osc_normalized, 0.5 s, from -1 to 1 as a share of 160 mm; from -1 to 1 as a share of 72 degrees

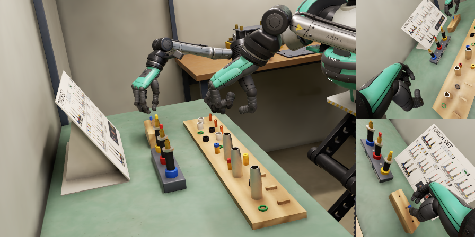R 646 -266 99, -1 1 -100, 86 50 0, 16, tips 15 31 124, 24 62 125, 7 62 125, -10 40 66, -21 39 60. L 527 287 220, -1 0 -100, -86 50 1, 16, tips 17 -25 106, 17 -69 107, 6 -44 74, -10 -40 66, -22 -39 60. Base. Camera 775 1106 519, -15 -93 -32, -97 20 -12

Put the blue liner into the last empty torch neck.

[0.005, -0.012, -0.056, -0.005, -0.008, 0.007, 0.70, 0.000, 0.013, 0.000, -0.011, -0.005, -0.001, 0.000, 0.000, 0.000, 0.000, 0.000, 0.000, 0.000, 0.000, 0.000, 0.000, 0.000, 0.000, 0.000, 0.000, 0.000, 0.67, 0.000, 0.000, 0.000, 0.000, 0.000, 0.000, 0.000, 0.000, 0.000, 0.000, 0.000, 0.000, 0.000, 0.000, 0.000, 0.000, 0.000, 0.000]
